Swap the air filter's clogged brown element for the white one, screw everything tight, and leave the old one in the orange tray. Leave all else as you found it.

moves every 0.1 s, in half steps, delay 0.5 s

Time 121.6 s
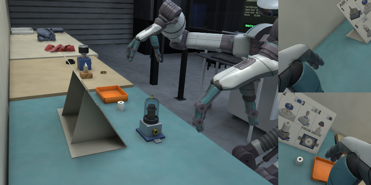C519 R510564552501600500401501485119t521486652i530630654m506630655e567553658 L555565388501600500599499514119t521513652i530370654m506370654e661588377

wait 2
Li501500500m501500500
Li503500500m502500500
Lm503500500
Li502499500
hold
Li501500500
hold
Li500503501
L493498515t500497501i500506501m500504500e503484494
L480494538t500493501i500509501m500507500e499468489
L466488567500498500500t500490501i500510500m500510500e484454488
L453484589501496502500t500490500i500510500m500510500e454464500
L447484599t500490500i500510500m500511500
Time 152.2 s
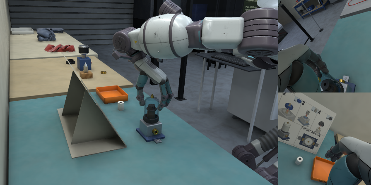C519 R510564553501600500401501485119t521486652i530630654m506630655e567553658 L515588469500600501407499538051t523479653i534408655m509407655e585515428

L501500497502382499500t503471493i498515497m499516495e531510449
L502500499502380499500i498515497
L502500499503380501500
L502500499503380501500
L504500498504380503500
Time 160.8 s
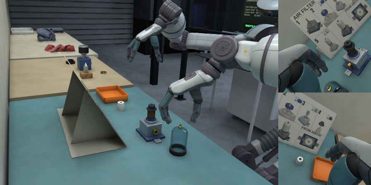C519 R510564552501600500401501485119t521486652i530630654m506630655e567554658 L538587441500600499600500497063t522484653i534400655m509401655e656531372

L480490527502588499500t500498499m500503499e425498525
L479492528501594497500t501492498i499504499m500505498
L475492530501602497500t500499500i500501500m500501500
L473494533501608497500i500499500m500499501e373504560
L474494535499610498500e371496573
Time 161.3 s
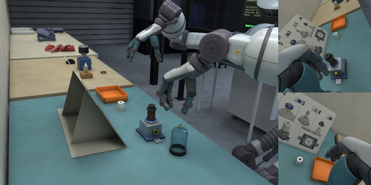C519 R510564552501600500401501485119t521486652i530630654m506630655e567553658 L534581445500600499575500434038t521471654i534413655m509413655e652533373

L474496535499612498500e371492584
L475496534498612496500e372486595
L475498534496612497500e382480601
L474498535496610497500e393480604
L475500534496606497500e409466600
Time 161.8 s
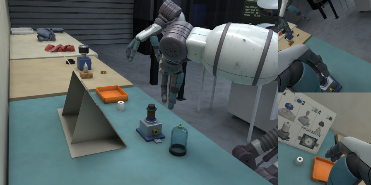C519 R510564552501600500401501485119t521486652i530630654m506630655e567553658 L528578452499600500500500400033t521469653i534415655m509416655e629534382

L479504532495600498500e432436596
L479502532496596500500e452394599
L478498530496600500500e461376608
L480502529496598500500e473398597
L484516525496582500500e477448567
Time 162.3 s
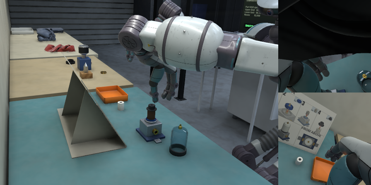C519 R509564552501600500401501485119t521486652i530630654m506630655e567553658 L522577459499600502424500435034t521469653i534415655m509415655e601531403

L486530517496558502500e485484535
L492544507498530501500e489508513
L498546501t500497500i500502500m500503500e492516502
L500538500t500495500i500505500m500506500e495516498
L500526500498500501500t500495500i500505500e494512501
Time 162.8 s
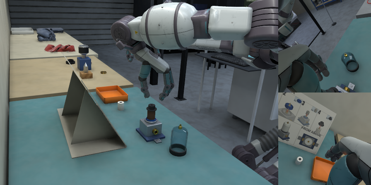C519 R510564553501600500401501485119t521486652i530630654m506630655e567553658 L517579467500600501402500522034t521469653i534415655m509415655e588510426

L500514500t500495500i500505500m500506500e497508499
Lt500499500i500505500m500506500e500500500
Lt500501500i500505500m500505500
L500504500i500505500m500500499
Li500505500
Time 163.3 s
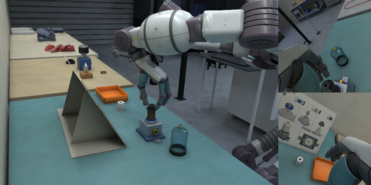C519 R510564552501600500401501485119t521486652i530630654m506630655e567553658 L515588469500600500408500540026t522465653i534418655m509419655e585510430

Li500505500m500499500
Lt500497499i500501499
Lt501488497i499505498m500505499
Lt502479494i498509496m499509497
L500502500500472500500t502475492i498512495m499511495
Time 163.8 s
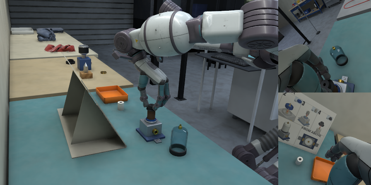C519 R510564552501600500401501485119t521486652i530630654m506630655e567553658 L515589469500600500408500540020t521466654i534426655m509424654e585511430

L500502500500430500500i498512496m499510496e500516488
L499500498503398501500
L501500497503386501500e521516454
L501500497503384501500i497513495
L501500497502382499500e546530418
L502500499503382501500e560550397
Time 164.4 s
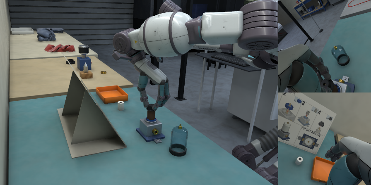C519 R510564553501600500401501485119t521486652i530630654m506630655e567553658 L515589469500600499404500529016t522463653i534427654m509426653e585511430

L501500497503384501500e577550390
L501500497502384504500
L502500499502384504500
L502500499504386503500e598478421
L502500499504390503500
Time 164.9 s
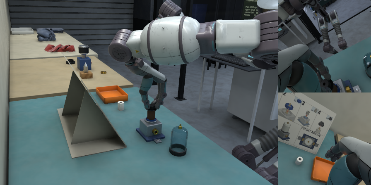C519 R510564553500600500401500485119t521486652i530630654m506630655e567553658 L516589469501600499422500437016t521462653i534427655m509426653e591516419

L502500499503398501500e581452456
L502500499501408502500
L503500501501418502500e553424494
L503500501501426502500
L503502501501438502500e525406530
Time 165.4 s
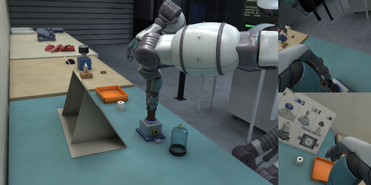C519 R510564552501600500401501485119t521486652i530630654m506630655e567553658 L515589469501600499509499400016t521462653i534426655m509426653e611521396

L503502501498446501500e515408540
L503502501498448501500e510434531
L503502501498448501500e506468515
L504502500500446500500e501488506
L503502501500444500500e494498506
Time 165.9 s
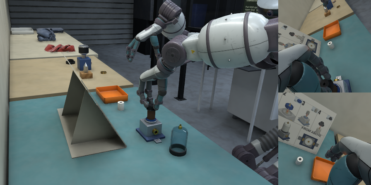C519 R510564553501600500401501485119t521486652i530630654m506630655e567553658 L515589469501600500574500432016t521462653i534426655m508425653e625505392

L503502501500442500500e488514500
L501502502498440501500i497515495m500511496e479530495
L501502502499426498500e464546497
L501502502499408498500e443564504
L500502500499394498500e423578517
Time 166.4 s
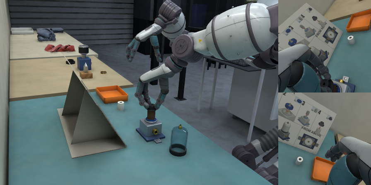C519 R509564552501600500401501485119t521486652i530630654m506630655e567553658 L515589469500600501596500471016t521462652i534426655m508425654e627492398

L500502500499388498500e409570538
L500502500499386498500
L500502500499384498500e411504583
L501502502499384498500e418484595
L500502500498384496500e426486593
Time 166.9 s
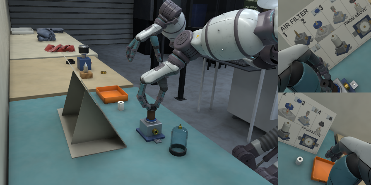C519 R510564552501600500401501485119t521486652i530630654m506630655e567553658 L515589469500600501594500535016t522462652i534426655m509425654e621501397

L500502500498384496500
L500502500500386496500e444494581
L500502500501404497500e461486567
L500502500499430498500e478478551
L500502500499448498500e484484538
